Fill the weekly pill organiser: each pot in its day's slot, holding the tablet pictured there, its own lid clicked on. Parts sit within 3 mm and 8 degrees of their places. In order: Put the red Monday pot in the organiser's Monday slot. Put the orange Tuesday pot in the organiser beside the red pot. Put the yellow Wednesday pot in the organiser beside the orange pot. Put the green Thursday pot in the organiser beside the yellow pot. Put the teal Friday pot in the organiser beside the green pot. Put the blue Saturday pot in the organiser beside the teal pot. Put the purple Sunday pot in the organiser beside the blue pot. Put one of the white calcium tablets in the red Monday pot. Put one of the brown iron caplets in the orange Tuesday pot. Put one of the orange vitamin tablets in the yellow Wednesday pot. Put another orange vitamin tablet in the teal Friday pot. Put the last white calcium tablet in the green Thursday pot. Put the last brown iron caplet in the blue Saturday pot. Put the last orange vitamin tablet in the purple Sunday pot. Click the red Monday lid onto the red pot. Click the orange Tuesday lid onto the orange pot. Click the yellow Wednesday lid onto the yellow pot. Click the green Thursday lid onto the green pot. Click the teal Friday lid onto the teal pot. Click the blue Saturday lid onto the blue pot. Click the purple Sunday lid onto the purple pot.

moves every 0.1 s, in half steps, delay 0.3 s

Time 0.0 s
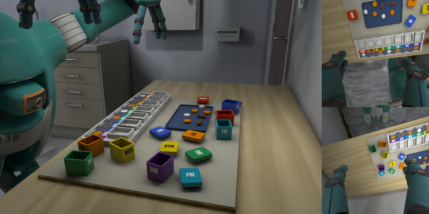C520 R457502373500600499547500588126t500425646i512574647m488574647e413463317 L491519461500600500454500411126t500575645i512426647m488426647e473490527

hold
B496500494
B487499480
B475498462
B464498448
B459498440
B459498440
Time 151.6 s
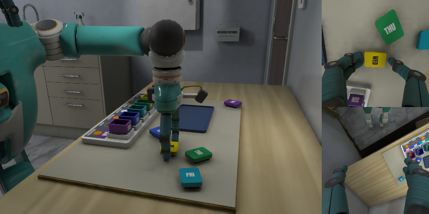C520 R419502366500600499568500573126t500425646i512574647m488574647e361463324 L502573387500600500486500401059t500539646i512463646m488463647e494522460

Lt500495500i500504500m500505500
Lt500495500i500504500m500505500
Lt500496499i500502500m500503499
Lt500487497i500509499m500510498
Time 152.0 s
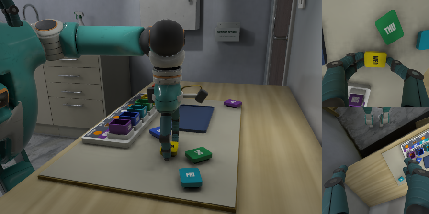C520 R419502366500600499568500573126t500425646i512574647m488574647e361463324 L502573387500600500486500401049t500533646i512468646m488468647e494522460

Lt500478493i500516496m500516496
Lt500475492i500518495m500519495
L500486500i500519495m500520495
L500462500t500476492
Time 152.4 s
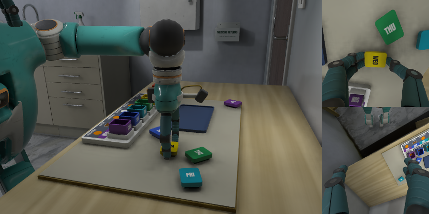C520 R419502366500600499568500573126t500425646i512574647m488574647e361463324 L502573387500600500486500401044t500531646i512469646m488470647e494522460

L498440513500494500500
L493428538500480500500i500519495
L486438565500462500500
L481464589501446502500
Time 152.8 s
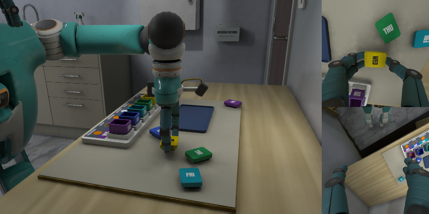C520 R419502366500600499568500573126t500425646i512574647m488574647e361463324 L502567387500600500487500401043t500530645i512470646m488470647e494520460

L479486603501438502500
L480496606501436502500
L480500606501436502500
L478502605501436502500
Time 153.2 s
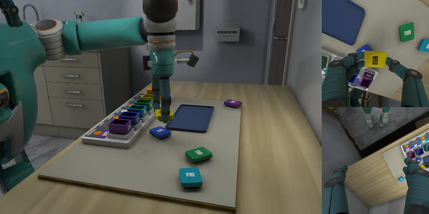C520 R419502366500600499568500573126t500425646i512574647m488574647e361463324 L499557403500600500518500402043t500530645i512470646m488470647e494514472

L478500605501436502500
L478500607501436502500
L480500606501436502500
L480502606501436502500
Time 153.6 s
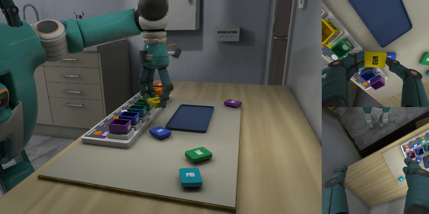C520 R419502366500600499568500573126t500425646i512574647m488574647e361463324 L495556426500600500561500421043t500530645i512470646m488470647e487506496

L482500593500444500500e408432562
L486500571500458500500
L492500542501474502500
L497502518
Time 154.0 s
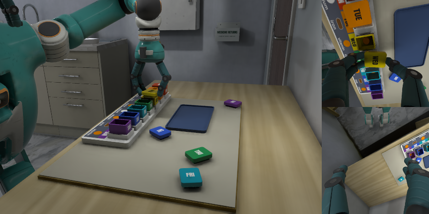C520 R419502366500600499568500573126t500425646i512574647m488574647e361463324 L490557448500600500590500457043t500530645i512470646m488470647e469490517

hold
hold
hold
L502506501
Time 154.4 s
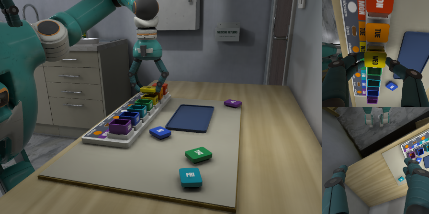C520 R419502366500600499568500573126t500425646i512574647m488574647e361462324 L488557456500600500596500472043t500530645i512470646m488470647e458483523

L502512501
L502516499
L500518500
L500520500
L500524500
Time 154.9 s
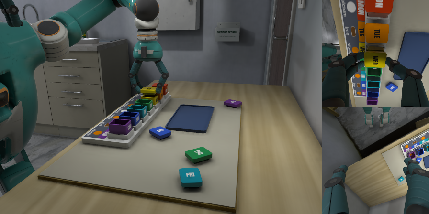C520 R419502366500600499568500573126t500425646i512574647m488574647e361462324 L489558456500600500596500472043t500530645i512470646m488470647e459483522

L500526500
L500532500
hold
L500528500
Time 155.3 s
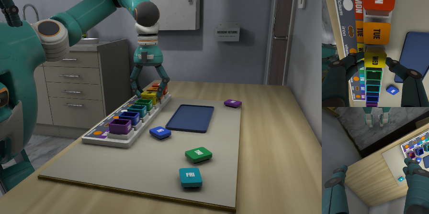C520 R419502366500600499568500573126t500425646i512574647m488574647e361462324 L489561456500600500596500472043t500530645i512470646m488470646e460484522

hold
hold
L500518500t500488497i500510499m500510498
L500510500t500500501i500501500m500501500
L500506500t500501500i500499500m500499500
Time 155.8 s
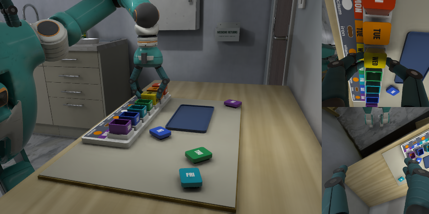C520 R418502366500600499568500573126t500425646i512574647m488574647e361462324 L489562456500600500596500472043t500529645i512470645m488470646e460484522

L500504500t500502500i500498500m500498500
L500502500t500503499i500497500m500497500
L500498500t500506500i500494500m500494500
L500490500t500507501i500494501
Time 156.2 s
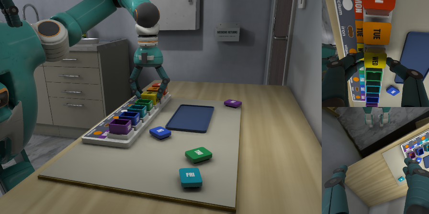C520 R419502366500600499568500573126t500425646i512574647m488574647e361462324 L489562456499600500596501472046t500532645i512468646m488468646e460484522

L501480498t500505501i500497501
L505468488500498500500i500499501
L510462472500492500500
L522468441500484500500m500500501
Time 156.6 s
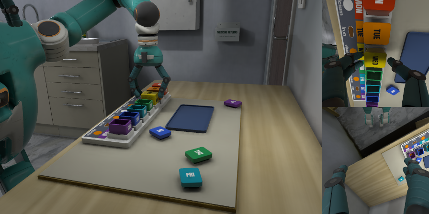C520 R419502366500600499568500573126t500425646i512574647m488574647e361462324 L489561456500600500596500472058t500538645i512463646m488463646e460483522

L533482415500476500500
L539494400502472499500
L539498396502470499500
L539498396500470500500e578572399
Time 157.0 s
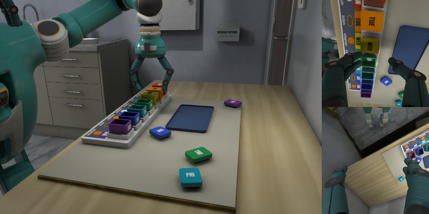C520 R419502367500600499568500573126t500425646i512574647m488574647e361462324 L492554447500600500598500480060t500539645i512462647m488462646e465487519

L537498397500472500500
L537500397500472500500
L538502398499472498500
L538500398499472498500
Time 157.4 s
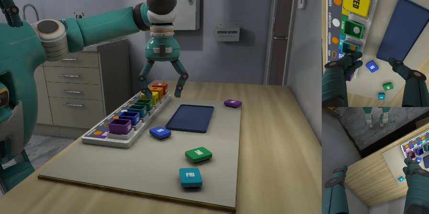C520 R419502366500600499568500573126t500425646i512574647m488574647e361462324 L501553425499600500600501502059t500539645i512462647m488462647e485504500

L537500397499472498500
L537502397500472500500e505494394
L539508400499472498500e498486396
L535528410499474498500
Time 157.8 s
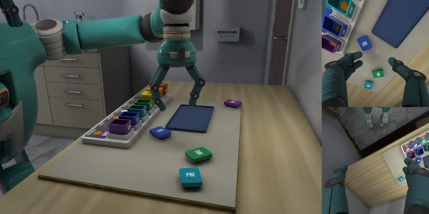C520 R419502366500600499568500573126t500425646i512574647m488574647e361462324 L509553403499600500597501523059t500539645i512462647m488462647e493512476

L528552427499478498500
L518560457
L508550485498496499500
L502530501
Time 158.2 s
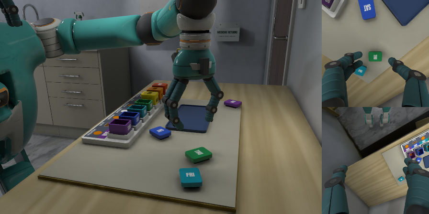C520 R419502366500600499568500573126t500425646i512574647m488574647e361462324 L517557382499600501591500542059t500539645i512462647m488462647e493512453

hold
hold
hold
L500518500
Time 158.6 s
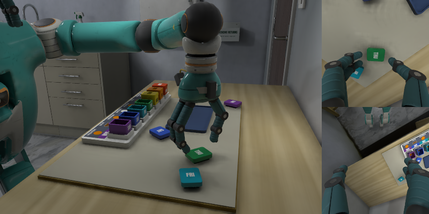C520 R419502367500600499568500573126t500425646i512574647m488574647e361462324 L518566379500600500589500545059t500539645i512462647m488462647e492517448

L502532501
L502534499
L502526499
hold
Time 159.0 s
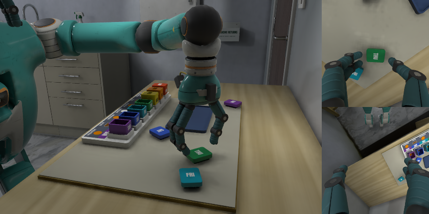C520 R419502366500600499568500573126t500425646i512574647m488574647e361462324 L518568379500600500589500545059t500539645i512462647m488462647e492517448

L500504500
hold
hold
Lt500496500i500504500m500504500
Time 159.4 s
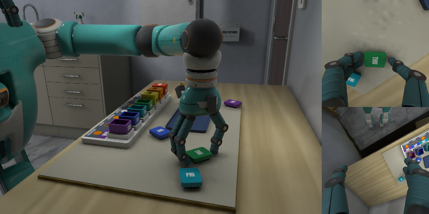C520 R419502366500600499568500573126t500425646i512574647m488574647e361462324 L519573379500600500589500545059t500539645i512462647m488462647e492520448

Lt500495500i500505500m500505500
Lt500495500i500505500m500505500
Lt500495500i500505500m500505500
Lt500495500i500505500m500506500
Lt500495500i500505500m500506500
Lt500499500i500501500m500501500
Lt500490497i500507498m500507498
Lt500481494i500514496m500514496
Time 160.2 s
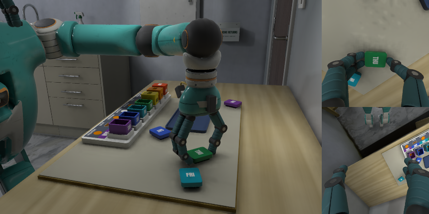C520 R419502366500600499568500573126t500425646i512574647m488574647e361462324 L518573379500600500589500545047t500533646i512469647m488469647e493520448

Lt500475492i500519495m500519495
L500496500m500519495
L500474500t500476492i500519495m500520494
L497450505500502500500
L487432525500508500500
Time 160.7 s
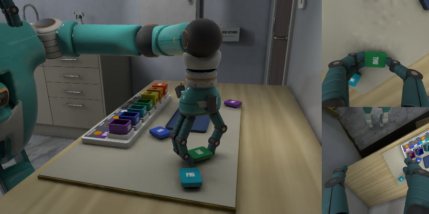C520 R419502366500600499568500573126t500425646i512574647m488574647e361462324 L519573379500600500589500545043t500530645i512470646m488470647e493520448

L475430547500516500500
L461448572500524500500
L453476592500530500500
L449494599501534502500
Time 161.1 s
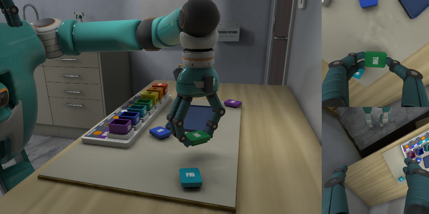C520 R419502366500600499568500573126t500425646i512574647m488574647e361462324 L517561382500600500591500541043t500530645i512470646m488470646e493516450

L449502599502534501500
L449502599502534501500
L447502600501534502500
L447502600501534502500
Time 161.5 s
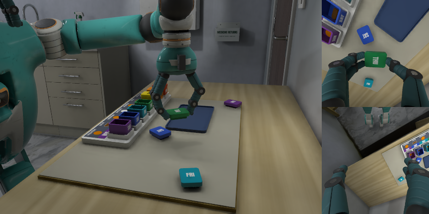C520 R419502367500600499568500573126t500425646i512574647m488574647e361462324 L507556402501600499598500520043t500530645i512470646m488470646e494512471

L449502599501534502500
L449502599501532502500
L449502595501532502500
L458500575501526502500
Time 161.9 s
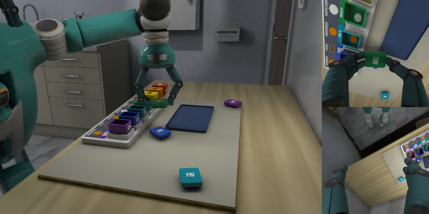C520 R419502366500600499568500573126t500425646i512574647m488574647e361462324 L495556423501600500600499495043t500530645i512470646m488470646e488507493

L471500551501518502500
L487500525
L497500509500502500500
hold
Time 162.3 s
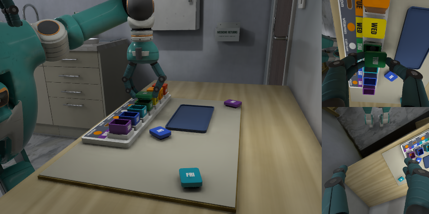C520 R419502367500600499568500573126t500425646i512574647m488574647e361462324 L486556441500600500597500474043t500530645i512470646m488470646e474494513

hold
hold
hold
L502500499
hold
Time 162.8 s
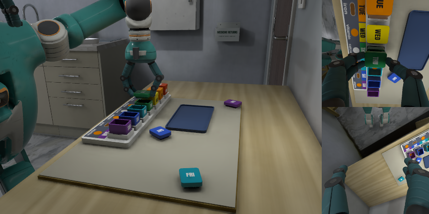C520 R419502366500600499568500573126t500425646i512574647m488574647e361462324 L485556443500600500596500472043t500530645i512470646m488470646e470490516

L502500499
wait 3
L500508500
L500514500500502500500
L500518500
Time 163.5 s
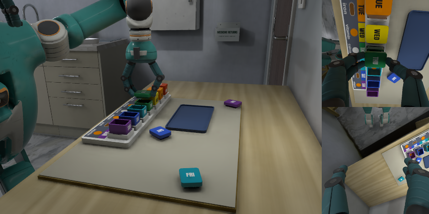C520 R419502366500600499568500573126t500425646i512574647m488574647e361462324 L485556443500600500596500472043t500530645i512470646m488470646e470491516

L499518498
L500520500
L500522500
L500524500
